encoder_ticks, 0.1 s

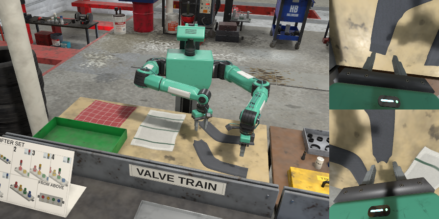R joints 105 6 -101 82 -74 84 48, 583 74 127, -1 -1 -100, 44 -90 0, 48. L joints 96 27 -94 52 95 -93 -78, 782 282 129, 0 -1 -100, -98 22 0, 48. Torso joints 541. Base. Camera 1993 -60 1094, -85 -5 -52, -6 100 1
3238,2118,900,2984,1205,2999,2589,48,3144,2360,983,2637,3130,991,1157,48,541,0,0,2048

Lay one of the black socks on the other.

3234,2097,890,2957,1208,2985,2695,48,3138,2327,978,2570,3131,996,1048,48,542,0,0,2048
